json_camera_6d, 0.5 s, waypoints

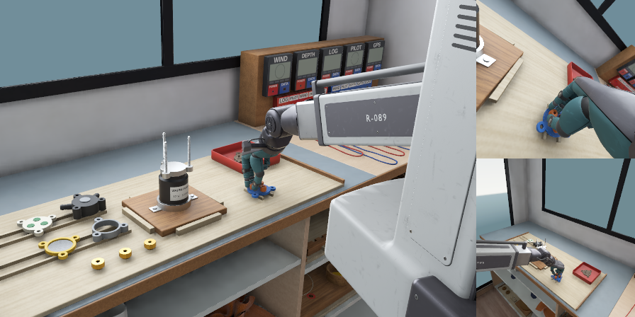R 36 65 1251, -3 92 38, -43 -35 83, 8, tips 15 36 121, 23 58 122, 6 60 122, -8 28 64, -17 31 57. Base. Camera 572, 3 -92 -38
{"arm": {"position": [0.036, 0.065, 1.251], "rotation": [-0.901, 0.140, -0.410, -0.432, -0.353, 0.830], "gripper": 0.008, "thumb": [0.015, 0.036, 0.121], "index": [0.023, 0.058, 0.122], "middle": [0.006, 0.060, 0.122], "ring": [-0.008, 0.028, 0.064], "little": [-0.017, 0.031, 0.057]}, "base": [0.000, 0.000, 0.000]}

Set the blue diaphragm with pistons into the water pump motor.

{"arm": {"position": [0.037, 0.067, 1.252], "rotation": [-0.901, 0.140, -0.410, -0.432, -0.352, 0.830], "gripper": 0.009, "thumb": [0.015, 0.035, 0.121], "index": [0.023, 0.059, 0.122], "middle": [0.006, 0.061, 0.122], "ring": [-0.009, 0.028, 0.064], "little": [-0.016, 0.031, 0.057]}, "base": [0.000, 0.000, 0.000]}
